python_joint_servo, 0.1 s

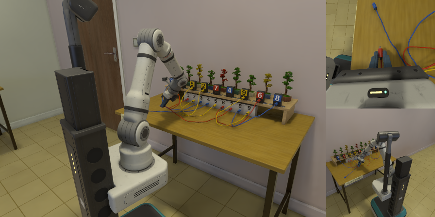R joints -21 20 115 47 52 -118, 451 286 77, -17 55 -82, 96 29 -1, 13. Torso joints 310. Base. Camera -370 -766 568, 57 74 -36, 78 -63 -4
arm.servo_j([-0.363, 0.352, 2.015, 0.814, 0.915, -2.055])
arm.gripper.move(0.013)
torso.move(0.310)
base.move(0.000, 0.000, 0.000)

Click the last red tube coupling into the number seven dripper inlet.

arm.servo_j([-0.314, 0.332, 2.020, 0.848, 0.856, -1.958])
arm.gripper.move(0.000)
